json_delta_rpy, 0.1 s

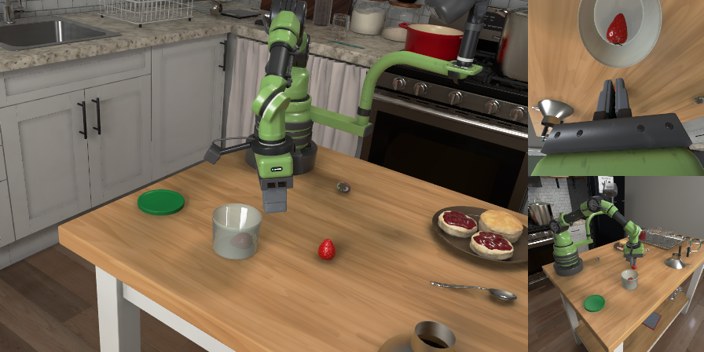R 351 214 102, -6 12 -99, -75 -66 -3, 4. Camera 1044 639 547, -75 -49 -44, -58 81 9

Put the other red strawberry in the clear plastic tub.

{"arm": {"position": {"x": -2.5, "y": 3.5, "z": 2.2}, "rotation": {"roll": 1.4, "pitch": 0.4, "yaw": -2.6}, "grip": 0.47}}
